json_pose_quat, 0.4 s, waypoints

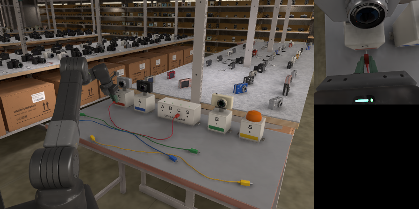R 473 697 58, 37 20 -91, 48 -87 0, 13. Base. Camera 42 -687 570, 43 83 -35, 89 -46 0
{"arm": {"position": [0.473, 0.697, 0.058], "rotation": [0.052, -0.945, -0.245, -0.210], "gripper": 0.013}, "base": [0.000, 0.000, 0.000]}

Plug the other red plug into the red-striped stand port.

{"arm": {"position": [0.487, 0.705, 0.059], "rotation": [0.054, -0.945, -0.244, -0.211], "gripper": 0.000}}
